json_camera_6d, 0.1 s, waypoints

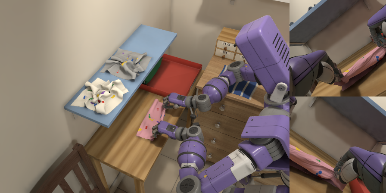R 118 57 1459, -44 41 80, -78 -62 -10, 0, tips 16 45 122, 21 57 125, 4 54 124, -12 52 122. L 65 179 1337, -43 41 80, 78 62 10, 0, tips 12 -44 124, 23 -46 124, 4 -55 127, -13 -47 121. Base. Camera 1168, -4 -68 -73
{"right": {"position": [0.118, 0.057, 1.459], "rotation": [-0.454, 0.665, -0.593, -0.776, -0.622, -0.104], "gripper": 0.000, "thumb": [0.016, 0.045, 0.122], "index": [0.021, 0.057, 0.125], "middle": [0.004, 0.054, 0.124], "ring": [-0.012, 0.052, 0.122]}, "left": {"position": [0.065, 0.179, 1.337], "rotation": [0.456, -0.669, 0.587, 0.778, 0.620, 0.102], "gripper": 0.000, "thumb": [0.012, -0.044, 0.124], "index": [0.023, -0.046, 0.124], "middle": [0.004, -0.055, 0.127], "ring": [-0.013, -0.047, 0.121]}, "base": [0.000, 0.000, 0.000]}

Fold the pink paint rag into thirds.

{"right": {"position": [0.122, 0.060, 1.461], "rotation": [-0.455, 0.665, -0.592, -0.776, -0.622, -0.103], "gripper": 0.000, "thumb": [0.017, 0.060, 0.115], "index": [0.020, 0.044, 0.120], "middle": [0.005, 0.051, 0.122], "ring": [-0.012, 0.052, 0.122]}, "left": {"position": [0.072, 0.184, 1.338], "rotation": [0.456, -0.669, 0.587, 0.778, 0.619, 0.102], "gripper": 0.000, "thumb": [0.018, -0.067, 0.114], "index": [0.019, -0.035, 0.119], "middle": [0.005, -0.044, 0.122], "ring": [-0.013, -0.047, 0.121]}, "base": [0.001, 0.000, 0.000]}
